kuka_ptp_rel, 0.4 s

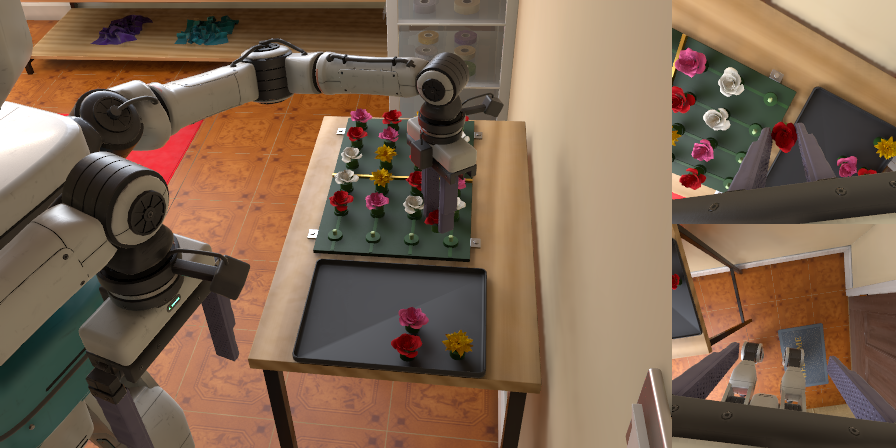R joints 118 19 -87 99 -62 97 -98, 371 -33 301, 0 0 -100, 0 -100 0, 128. L joints 47 74 -37 83 79 -99 56, 428 536 102, 0 -1 -100, 79 -61 1, 36. Torso joints 307. Base. Camera 730 -325 889, -38 65 -66, 89 44 -7

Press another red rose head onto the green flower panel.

R: PTP_REL {A1 0.00, A2 0.04, A3 0.01, A4 0.05, A5 0.00, A6 -0.01, A7 0.01}
L: PTP_REL {A1 -1.34, A2 -2.34, A3 -0.72, A4 -10.18, A5 -2.63, A6 4.47, A7 -8.32}
L: GRIP(30.2)
